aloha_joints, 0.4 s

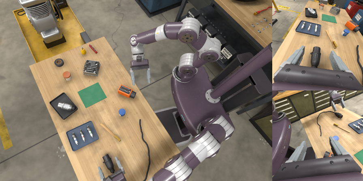R joints 30 -18 65 85 -132 -83 -137, 349 -165 214, 7 81 -58, 100 -8 1, 77. L joints 20 64 12 47 -123 -77 -120, 620 200 88, 18 -80 -57, -97 -23 2, 85. Torso joints 719. Base. Camera 566 225 1060, -19 -37 -91, -96 27 9
[0.350, 1.119, 0.213, 0.814, -2.150, -1.346, -2.100, 0.91, 0.531, -0.321, 1.133, 1.483, -2.301, -1.451, -2.399, 0.82, 0.719, 0.000, 0.000, 0.000]

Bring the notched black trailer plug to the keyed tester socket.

[0.350, 1.128, 0.213, 0.809, -2.149, -1.344, -2.104, 0.91, 0.528, -0.324, 1.133, 1.486, -2.300, -1.449, -2.398, 0.82, 0.719, 0.000, 0.000, 0.000]
